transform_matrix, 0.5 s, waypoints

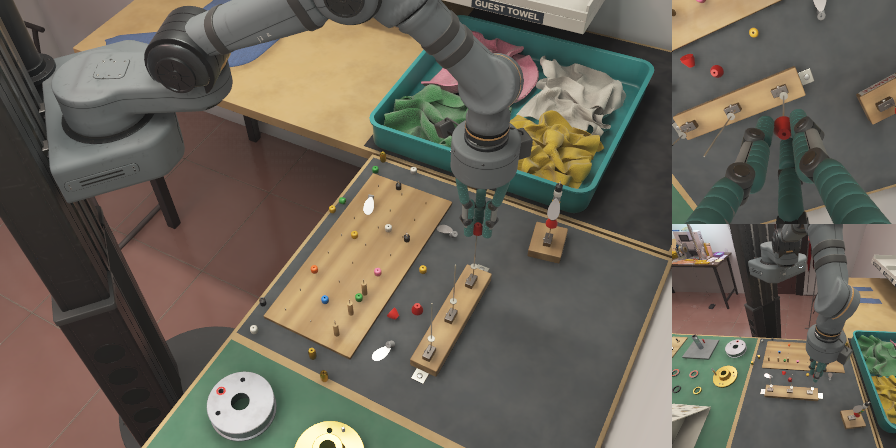R 581 -288 973, 0 0 -100, 48 88 0, 19. Base. Camera 185 -996 1908, 14 64 -75, 95 -31 -9
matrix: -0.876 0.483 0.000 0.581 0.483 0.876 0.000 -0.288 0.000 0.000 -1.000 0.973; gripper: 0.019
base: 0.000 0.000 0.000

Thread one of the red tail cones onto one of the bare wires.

matrix: -0.876 0.483 0.003 0.581 0.483 0.876 -0.002 -0.288 -0.004 0.000 -1.000 0.908; gripper: 0.011
